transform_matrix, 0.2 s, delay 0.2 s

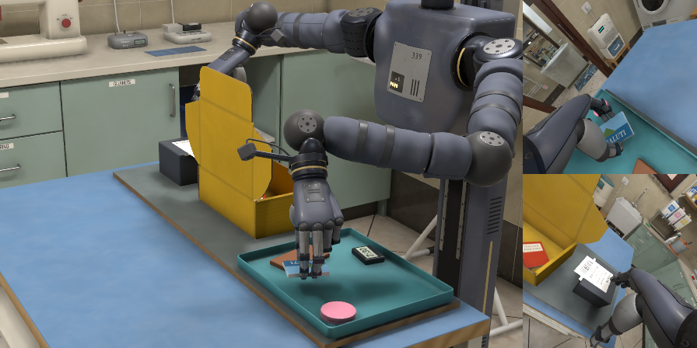R 448 -242 1037, 0 0 -100, 100 0 0, 96, tips 15 -12 123, 21 106 124, 4 106 125, -13 107 122, -28 104 102. L 636 360 945, 0 0 -100, -39 -92 0, 45, tips 15 -15 125, 24 -75 125, 6 -75 125, -10 -41 58, -21 -40 53. Base. Camera 1355 1385 1562, -49 -80 -35, -85 52 1
right matrix: 0.001 1.000 -0.002 0.448 1.000 -0.001 -0.001 -0.242 -0.001 -0.002 -1.000 1.037; gripper: 0.096; thumb: 0.015 -0.012 0.123; index: 0.021 0.106 0.124; middle: 0.004 0.106 0.125; ring: -0.013 0.107 0.122; little: -0.028 0.104 0.102
left matrix: 0.923 -0.386 0.001 0.636 -0.386 -0.923 -0.001 0.360 0.001 0.000 -1.000 0.945; gripper: 0.045; thumb: 0.015 -0.015 0.125; index: 0.024 -0.075 0.125; middle: 0.006 -0.075 0.125; ring: -0.010 -0.041 0.058; little: -0.021 -0.040 0.053
base: 0.000 0.000 0.000

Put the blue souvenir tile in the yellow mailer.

right matrix: 0.001 1.000 -0.001 0.448 1.000 -0.001 0.000 -0.242 0.000 -0.001 -1.000 1.038
left matrix: 0.808 -0.589 -0.001 0.579 -0.589 -0.808 0.003 0.300 -0.003 -0.002 -1.000 0.987; gripper: 0.031; thumb: 0.016 -0.027 0.123; index: 0.023 -0.068 0.124; middle: 0.006 -0.070 0.124; ring: -0.010 -0.041 0.057; little: -0.021 -0.041 0.051
